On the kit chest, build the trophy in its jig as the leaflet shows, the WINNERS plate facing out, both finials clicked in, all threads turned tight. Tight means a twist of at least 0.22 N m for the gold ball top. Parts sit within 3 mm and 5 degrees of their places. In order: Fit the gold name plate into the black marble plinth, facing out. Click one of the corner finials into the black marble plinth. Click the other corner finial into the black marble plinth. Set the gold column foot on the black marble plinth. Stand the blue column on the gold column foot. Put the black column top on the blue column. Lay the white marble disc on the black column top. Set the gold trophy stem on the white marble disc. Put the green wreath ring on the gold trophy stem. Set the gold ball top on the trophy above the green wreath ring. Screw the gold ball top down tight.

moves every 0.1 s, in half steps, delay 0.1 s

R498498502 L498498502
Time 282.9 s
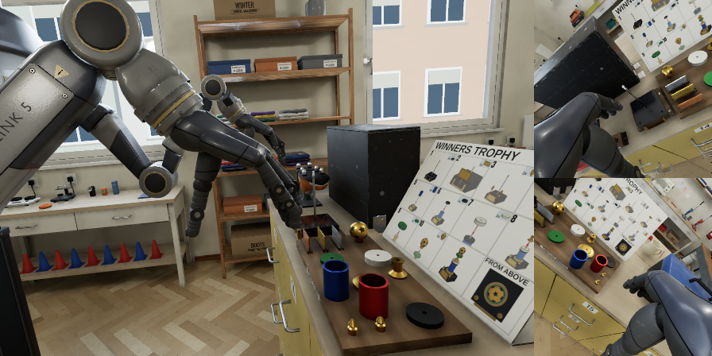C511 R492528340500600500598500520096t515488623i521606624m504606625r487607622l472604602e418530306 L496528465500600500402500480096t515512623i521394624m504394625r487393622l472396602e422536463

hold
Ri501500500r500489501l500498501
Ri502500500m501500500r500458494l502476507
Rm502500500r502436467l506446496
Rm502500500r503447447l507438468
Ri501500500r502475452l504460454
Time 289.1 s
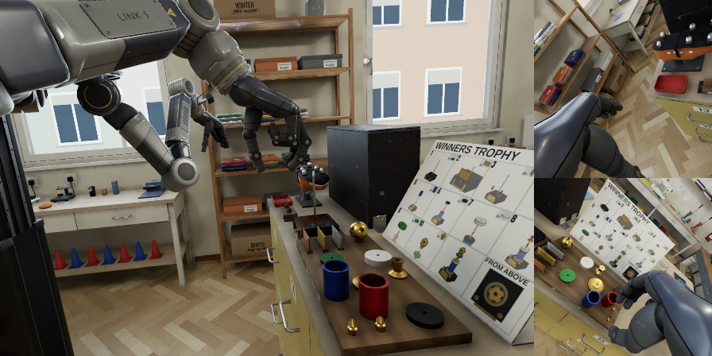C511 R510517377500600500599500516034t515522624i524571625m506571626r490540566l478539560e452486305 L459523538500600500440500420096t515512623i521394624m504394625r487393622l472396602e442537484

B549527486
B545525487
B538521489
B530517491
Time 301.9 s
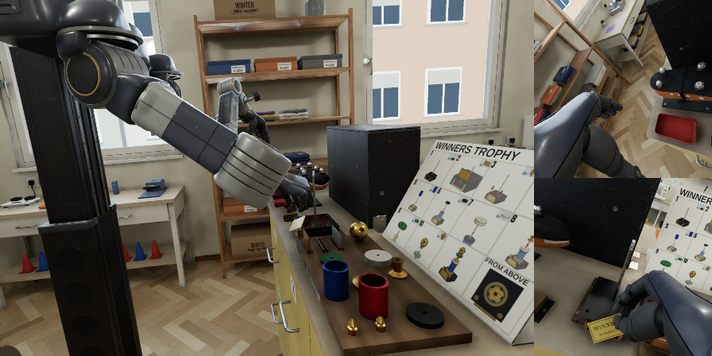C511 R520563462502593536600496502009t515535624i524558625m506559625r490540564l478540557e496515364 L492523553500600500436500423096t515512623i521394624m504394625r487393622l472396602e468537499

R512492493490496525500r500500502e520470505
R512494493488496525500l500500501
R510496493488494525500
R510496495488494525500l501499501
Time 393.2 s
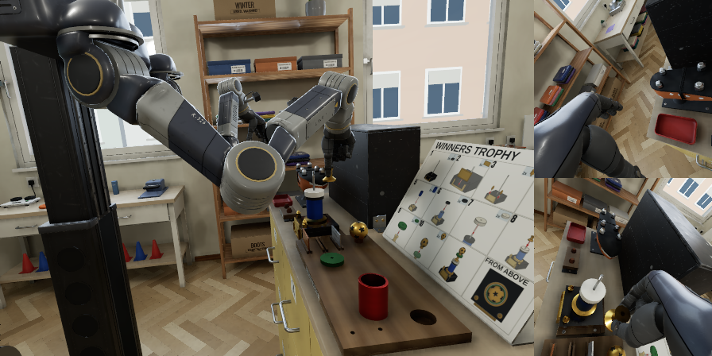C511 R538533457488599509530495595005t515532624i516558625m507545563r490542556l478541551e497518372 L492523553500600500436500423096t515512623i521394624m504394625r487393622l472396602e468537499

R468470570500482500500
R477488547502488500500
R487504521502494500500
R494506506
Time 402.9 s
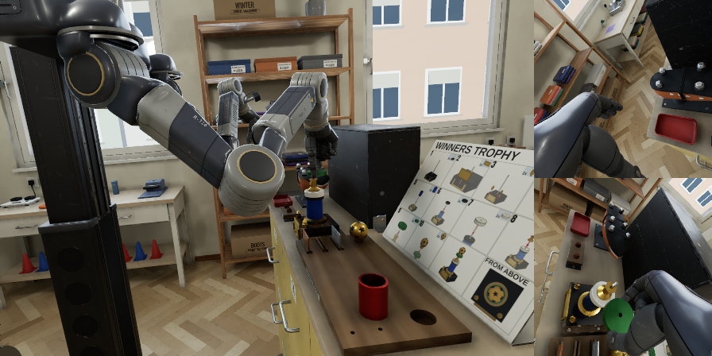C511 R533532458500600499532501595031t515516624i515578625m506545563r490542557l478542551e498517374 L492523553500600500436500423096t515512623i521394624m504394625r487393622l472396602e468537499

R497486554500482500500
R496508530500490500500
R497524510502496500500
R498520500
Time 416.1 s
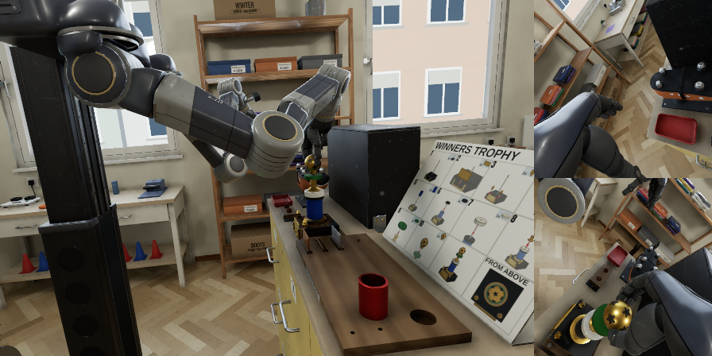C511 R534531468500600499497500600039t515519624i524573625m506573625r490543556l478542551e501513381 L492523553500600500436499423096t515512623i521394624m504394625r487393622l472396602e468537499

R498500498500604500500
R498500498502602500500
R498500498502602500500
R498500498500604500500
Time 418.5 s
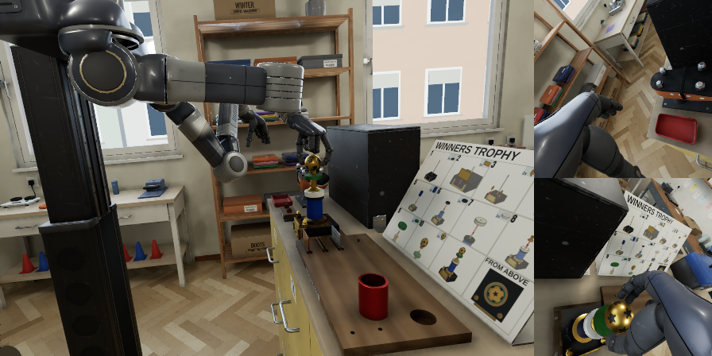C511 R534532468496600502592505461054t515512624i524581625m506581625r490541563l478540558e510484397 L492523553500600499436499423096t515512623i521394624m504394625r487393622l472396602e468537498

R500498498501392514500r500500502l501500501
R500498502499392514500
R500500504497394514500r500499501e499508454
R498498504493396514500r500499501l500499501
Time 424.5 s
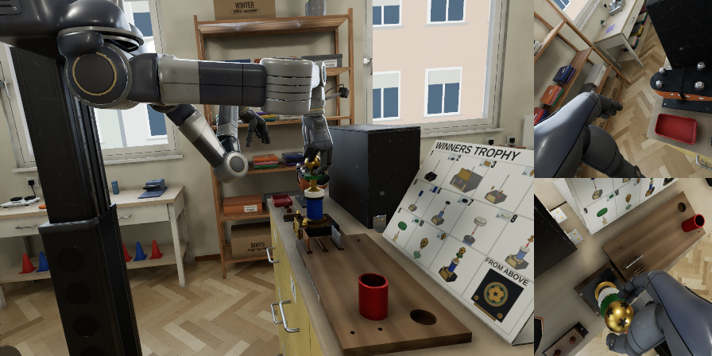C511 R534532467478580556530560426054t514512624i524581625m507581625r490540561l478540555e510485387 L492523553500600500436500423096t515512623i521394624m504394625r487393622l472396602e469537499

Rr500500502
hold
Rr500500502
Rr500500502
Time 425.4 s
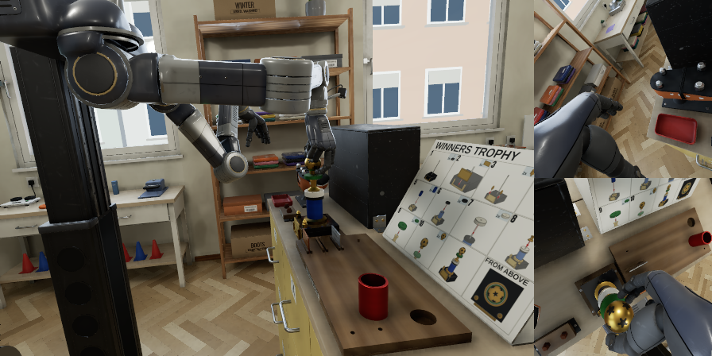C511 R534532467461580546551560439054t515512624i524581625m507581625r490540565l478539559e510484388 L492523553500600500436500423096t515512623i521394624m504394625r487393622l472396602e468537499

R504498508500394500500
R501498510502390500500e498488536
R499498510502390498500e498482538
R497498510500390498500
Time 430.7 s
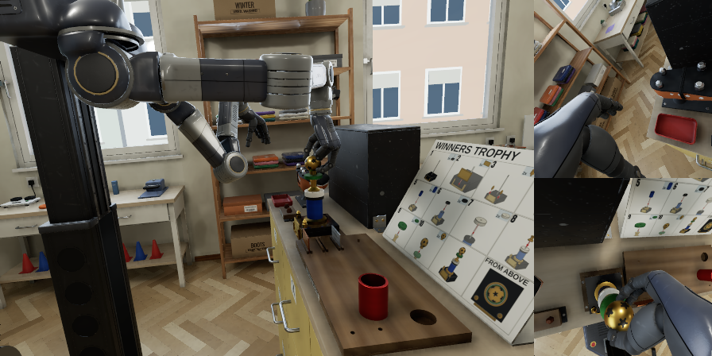C511 R534532467461580546552560439040t515519624i524572625m506574625r490543556l478542551e510484387 L492523553500600500436499424096t515512623i521394624m504394625r487393622l472396602e468537499

R492500496500552502500t500498500i500501500m500502500
Rt500497500i500503500m500503500
R498498500498504500500t500497500i500504500m500504500
Rt500495500i500507500m500506500r500498502l500499502
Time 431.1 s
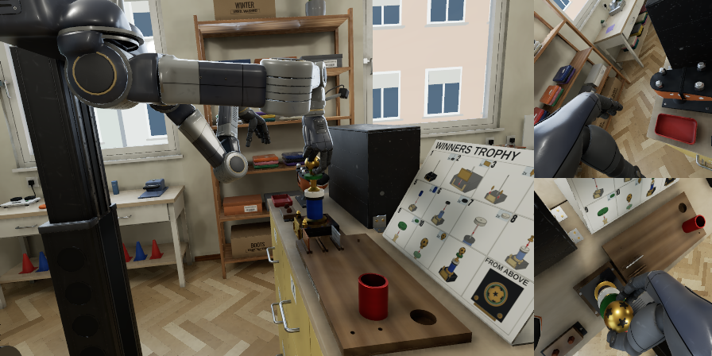C511 R534532467477580556530560426045t515516624i524574625m507577625r490543556l478542551e510485387 L492523553500600500436500424096t515512623i521394624m504394625r487393622l472396602e468537499

R498498498500500500500t500497500m500504500r500499504l501497503
R498500498502496500500r500498507l501498505
R500498498502472500500r500499506
R504498500500444500500r500500504l500500502
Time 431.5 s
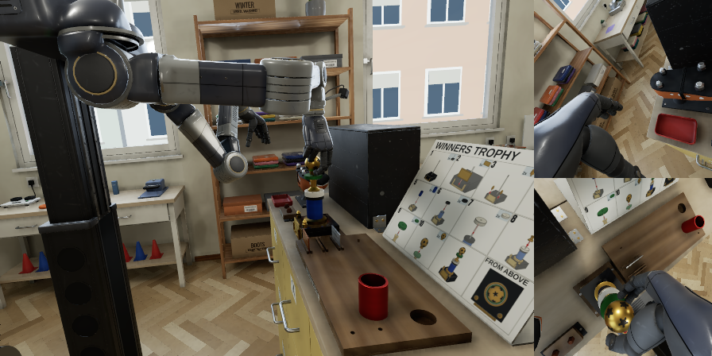C511 R534533467475580555533560427054t515512624i524581625m507581625r490541561l479539555e510485387 L492523553500600500436499424096t515512623i521394624m504394625r487393622l472396602e468537499

R506498506500418500500r500500502l500500502e501484520
R505500508500400500500r500500502
R503498510500392498500l500500502
R501498510502390498500r500500502l500500502e498486536
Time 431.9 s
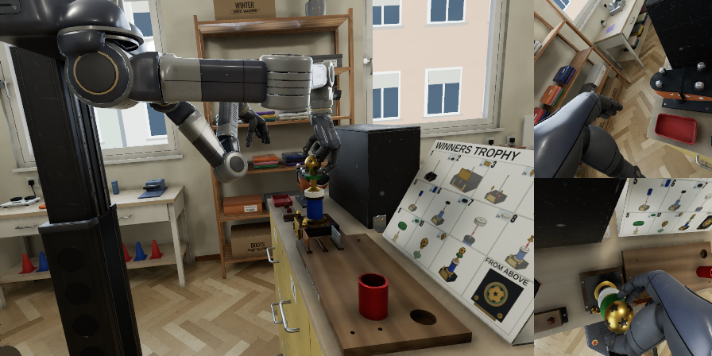C511 R534533468446580528570561462054t515512624i524581625m507581625r490541564l479539557e510483393 L492523553500600500436500423096t515512623i521394624m504394625r487393622l472396602e468537499

R497498510502388500500e496484540
R495498510500390500500r500499501e491490542
R493498510500390498500e491494544
R492498507502390498500e492498536
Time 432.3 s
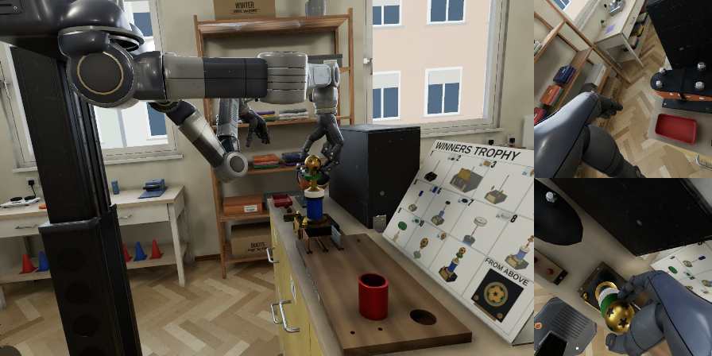C511 R534532469443579479575561527054t515512624i524581625m507581625r490540566l478539559e509480402 L492523553500600500436500423096t515512623i521394624m504394625r487393622l472396602e468537499

R490498505502390500500e492494532
R488500503500390500500e492494528
R486500501502390498500e497496518
R486498499502390500500
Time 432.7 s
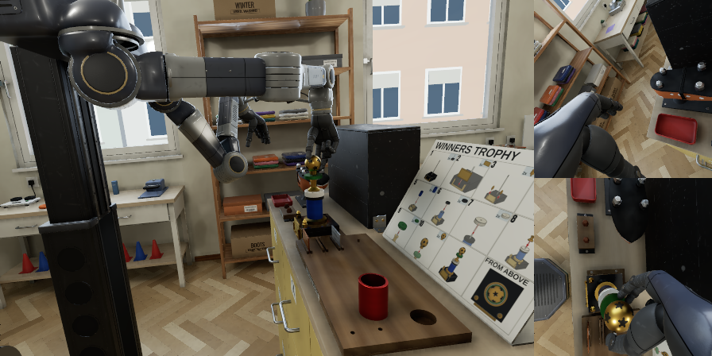C511 R534532469478580444529560574054t515512624i524581625m507581625r490540566l478539559e508479407 L492523553500600500436500424096t515512623i521394624m504394625r487393622l472396602e469537499

R484498497500390500500
R484500495500390500500
R489498491502390500500e505498486
R489498489502392500500e507496480
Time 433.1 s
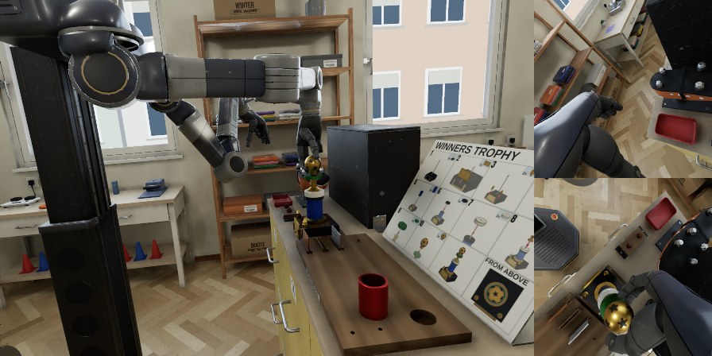C511 R533532469532580450456560567054t515512624i524581625m507581625r490540566l478539559e508479406 L492523553500600499436499423096t515512623i521394624m504394625r487393622l472396602e468537499

R491498487500392500500e506502474 Le500500500
R493498486500390500500e506506470
R495498486500390500500e506498464
R495502486500392500500e506500466
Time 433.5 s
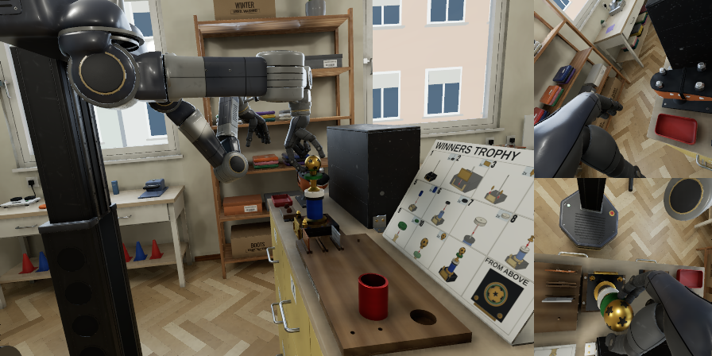C511 R533532468558580485423560521054t515512624i524581625m507581625r490540566l478539559e510479399 L492523553500600499436499424096t515512623i521394624m504394625r487393622l472396602e468537499

R499500486500392500500e504504462
R503500486500394500500t500504500i500496500m500496500e504502464
R505498490500408500500t500505500i500495500m500495500e504496474
R502498492500430500500t500505500i500495500m500495500 Le504500500
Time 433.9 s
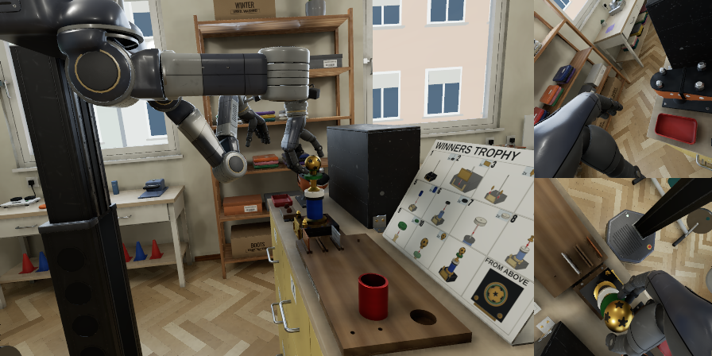C511 R533533468551580531432560459051t515514624i524579625m507579625r490540566l478539559e510479391 L492523553500600500436499423096t515512623i521394624m504394625r487393622l472396602e469537499

R500498496500462500500t500505500i500495500m500495500
R498498498500488500500t500504500i500495500m500495500
Rt500504500i500499500m500499500
Rt500504499i499498499m500498499
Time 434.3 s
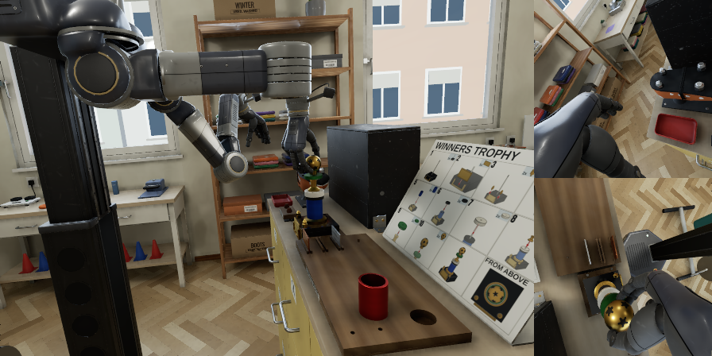C511 R532532467542580543444560443043t515517625i524575626m507575626r490540566l478539559e511479390 L492523553500600500436499423096t515512623i521394624m504394625r487393622l472396602e468537499

R500498500500504500500t501511498i499495499m500495498r500501498l501500498
R496498500500528500500t501516496i499491498m499491497r500500497
R494498504500556500500t501516497i499490499l501501497
R494498508500582500500t502516497i499489499m500490498r500500497
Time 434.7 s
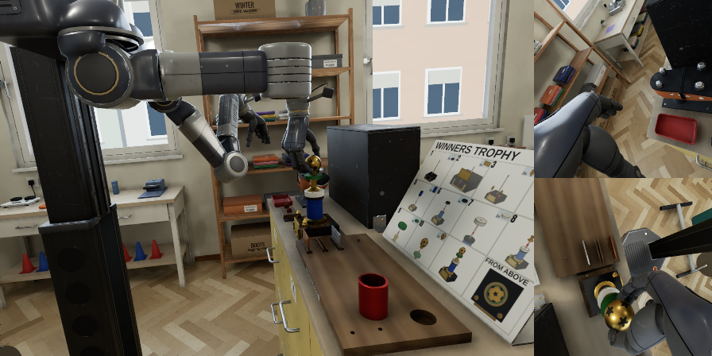C511 R533532468548580536436560452041t514520624i524575625m506575625r490540564l479539557e510479392 L492523553500600500436499423096t515512623i521394624m504394625r487393622l472396602e468537499

R493498510500602500500r500500497l501500498
R495498512500608500500i498489498r500500497l500500498e494500538
R497498512500610500500i498490498r500500497l500500498e494494538
R501500510500610500500e494494538
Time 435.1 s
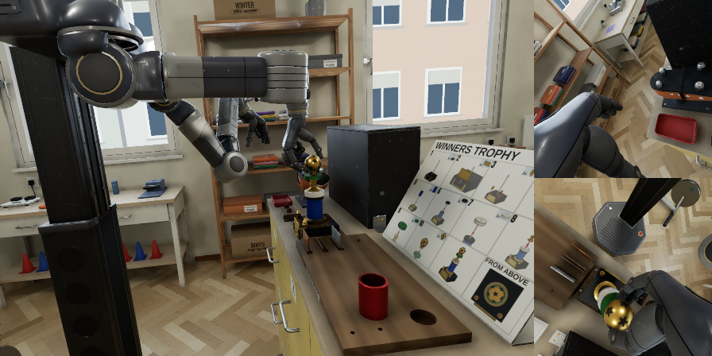C511 R533532468559580493420560509040t515520624i524575626m507574626r491540561l479540555e509480400 L492522553500600500436499423096t515512623i521394624m504394625r487393622l472396602e468537498

R504498508500610500500t502517497r500501497l500501498
R505498508500610498500
R508498506500610498500e493498522
R508498502500610498500r499501498l500501498e495494516
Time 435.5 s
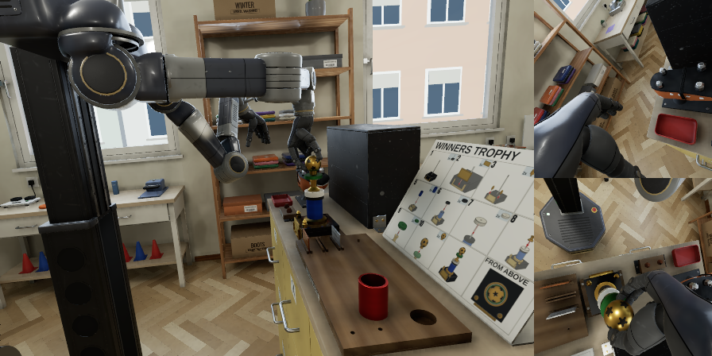C511 R533532469534580450454560565040t515519624i524574626m507573625r491541558l479541553e508479407 L492523553500600500436500424096t515512623i521394624m504394625r487393622l472396602e469537499

R510498501500610498500e496498508
R510498499500608500500e498500504
R510498497500608500500r500502499e500502498
R508498495500610498500e503502484
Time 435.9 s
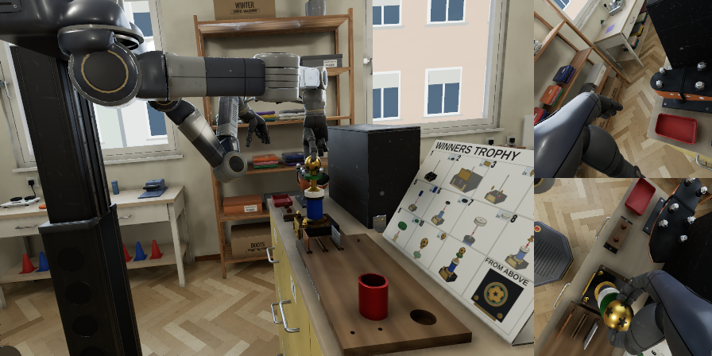C511 R534533469480579443525561575040t515519624i524574626m507573625r490542556l478542551e507479408 L492523553500600500436500423096t515512623i521394624m504394625r487393622l472396602e468537499

R509498491500610498500e507500478
R507498488500610498500
R505498488500610500500
R503498486500610500500
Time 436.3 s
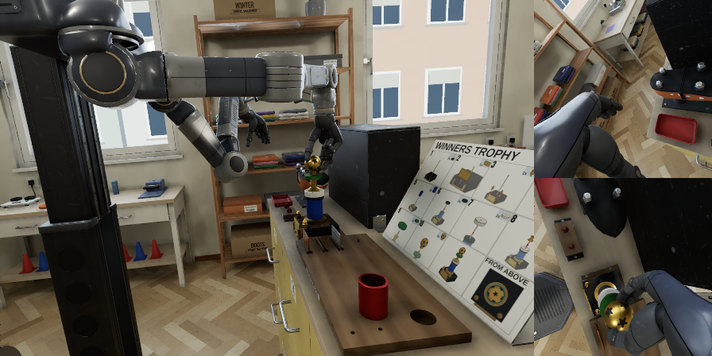C511 R534533468447580471570560538040t515519624i524574626m507573626r490543556l478542551e509481401 L492523553500600499436499423096t515512623i521394624m504394625r487393622l472396602e468537499

R499498486500610500500e507506458
R497498486500610500500e506500460
R495498488498610500500
R493498488498610500500
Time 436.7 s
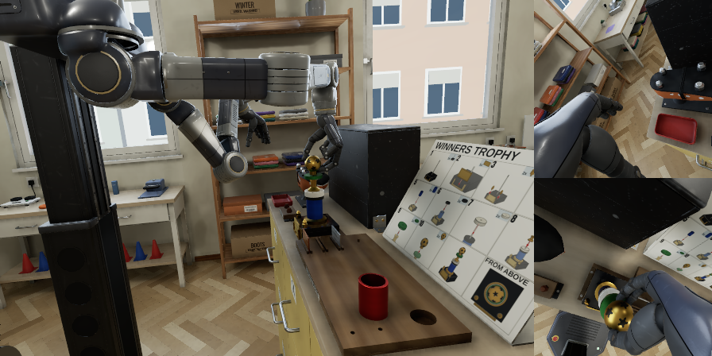C511 R534533468443580520575560474040t514519624i524574626m506573626r490543556l478542551e510482392 L492523553500600500436499424096t515512623i521394624m504394625r487393622l472396602e468537499

R491498489500608500500t503514498i499493499m500494498e500512472
R491498491500592502500t501505500i500498500m500498500e499510482
R490498495500570502500t500499500i500501500m500501500e500506496
R494498498498540500500t500498500i500502500m500502500
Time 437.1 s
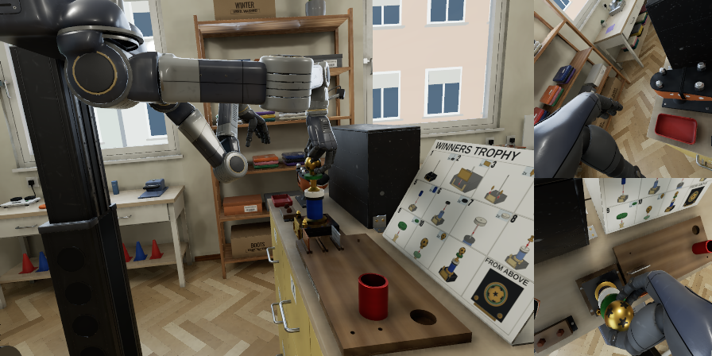C511 R534533467471580553538560430041t513518625i524574626m506574626r490543556l478542551e510485387 L492523553500600500436500423096t515512623i521394624m504394625r487393622l472396602e468537499

Rt501497500i500503500m500503500
Rt501496500i500504500m500504500
Rt501495500i499505500m500506500r500498504l500499504
Rm500504500l500499503
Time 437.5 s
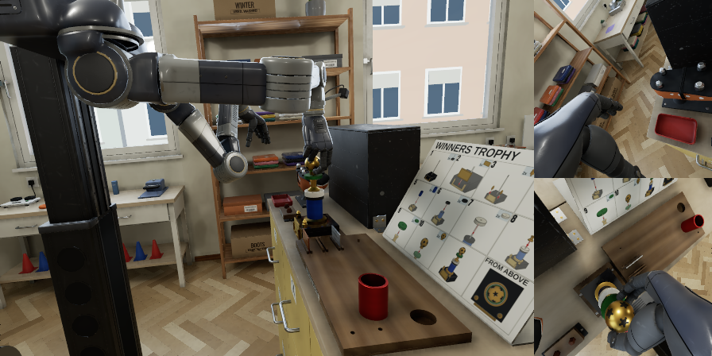C511 R534532467478580555530560425049t514515625i525578626m506578626r490543556l478542551e510485387 L492523553500600500436499424096t515512623i521394624m504394625r487393622l472396602e468537499

R498498498502490500500t501498500r500498507l501498506
R500498500502464500500r500500504l500500503
R504500502500434500500r500500503l500500503
R506500504500410500500r500500502l500500502e501490522
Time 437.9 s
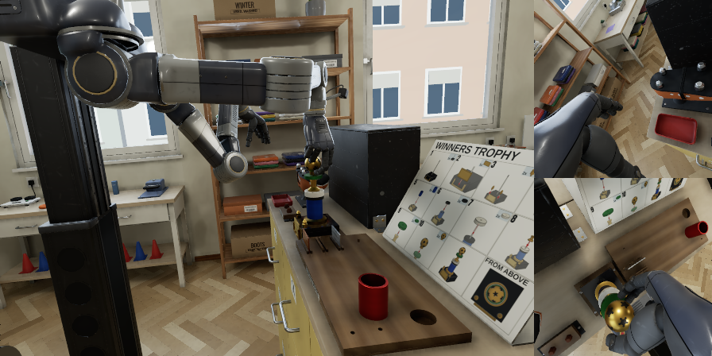C511 R534532467467580551543560433055t515512625i523581626m506581626r490541562l478540556e510484388 L492523553500600500436500423096t515512623i521394624m504394625r487393622l472396602e468537499

R504498506500396500500r500500502
R501498510500390498500r500500502e498486534
R499498510502390498500r500500502l500500501e499484542
R497498510502390500500e495488542
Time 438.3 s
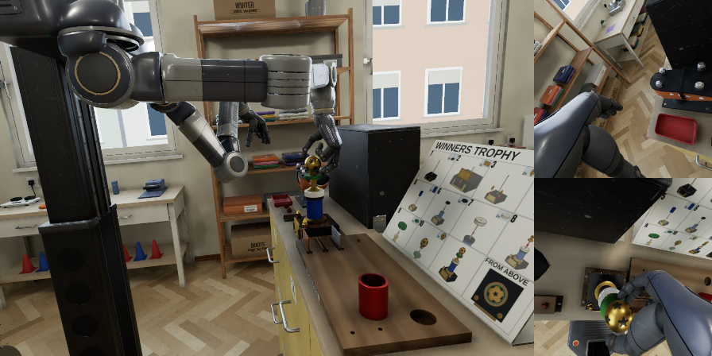C511 R534532468441580512578560483055t515512625i523581626m506581626r490541565l478540558e510481395 L492523553500600500436500424096t515512623i521394624m504394625r487393622l472396602e468537499

R496498508500390500500r500499501e493490546
R494498508500390498500l501499501e491496542
R490500507502390498500e492498534
R488500505502390500500e492496530
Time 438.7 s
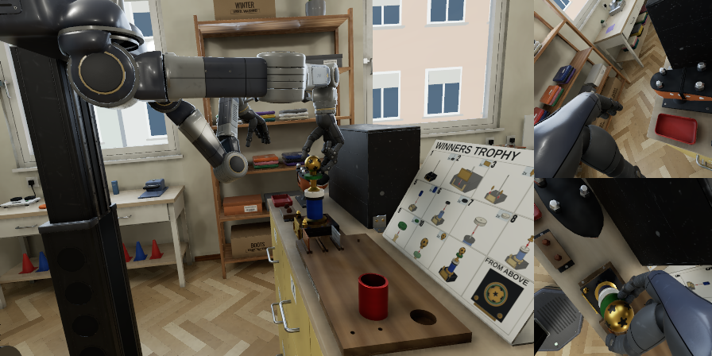C511 R534532469451580465564560547055t515512625i523581626m506581626r490540566l479539559e508480404 L492523553500600500436499423096t515512623i521394624m504394625r487393622l472396602e468537499

R488498503502390500500e494494528
R486498501502390498500e497500518
R486498497500390498500e498502508
R486500495500390500500e500500504
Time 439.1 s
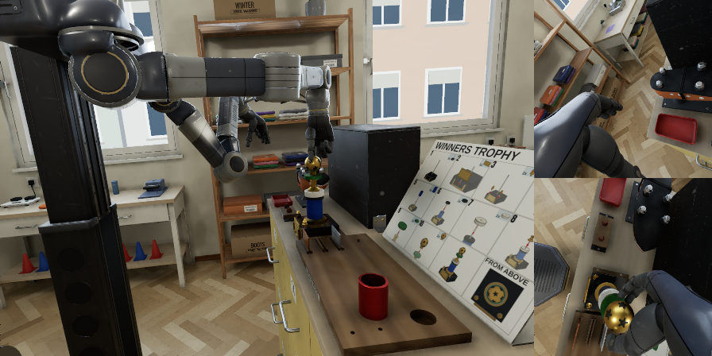C511 R533532469494580441508560580055t515512625i523581626m506581626r490540566l479539560e508479408 L492523553500600500436499423096t515512623i521394624m504394625r487393622l472396602e468537499

R486498493502390500500e503502490
R487498491502390500500e505502484
R489500489500390500500e505500482
R491500487500390500500e506502474
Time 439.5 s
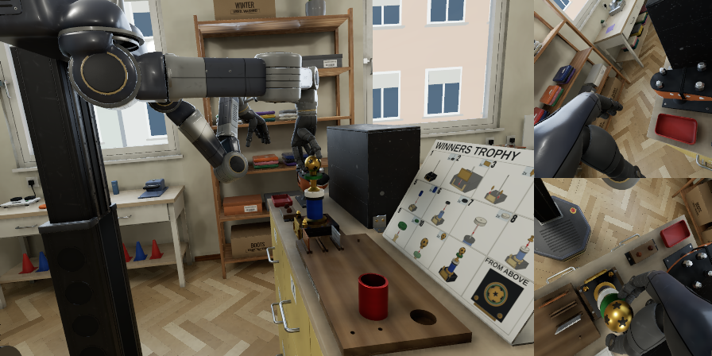C511 R533532469540580456445560559055t515512625i523581626m507581626r490540566l479539560e508479404 L492523553500600500436499424096t515512623i521394624m504394625r487393622l472396602e468537499

R493498486500390500500e506506468
R495498486500390500500e506502466
R499498486500390500500e506498466
R501500486500390500500e504502462
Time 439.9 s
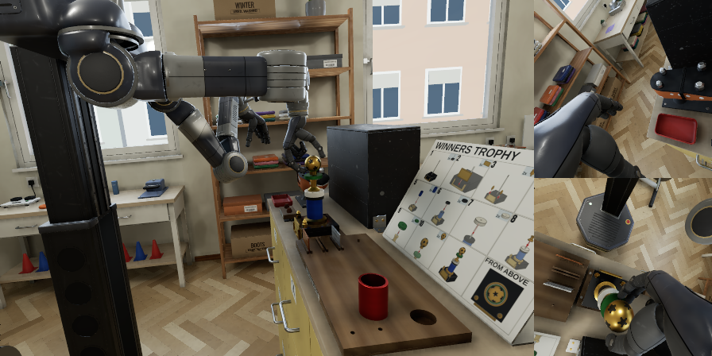C511 R532532468560580501420560498055t515512625i523581626m506581626r490540566l479539560e510480396 L492523553500600499436499423096t515512623i521394624m504394625r487393622l472396602e469537499

R503500486500398500500t500505500i500495500m500494500e504500468
R503498490500416500500e502500472
R502498494500440500500t500505500m500494500e501502484
R500500496500470500500t500504500i500494500m500494500
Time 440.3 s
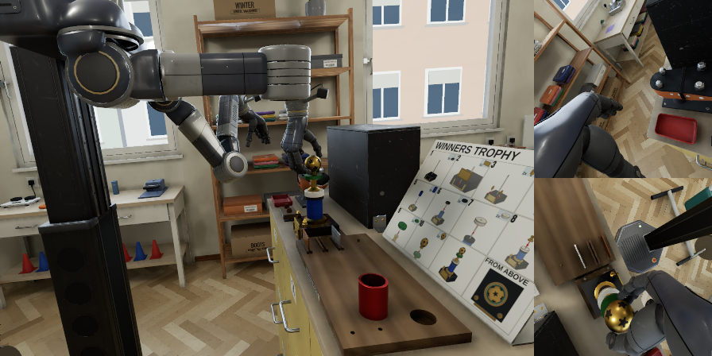C511 R533532467545580540440560447046t515516625i523577626m506577626r490540566l479539560e511480390 L492523553500600499436499423096t515512623i521394624m504394625r487393622l472396602e468537498

Rt500504500i500494500m500499500
Rt500500499i500494500
R498498498500500500500t500502500i500498500m500497499
Rt501509499i500495499m500493498r500500498l500500499
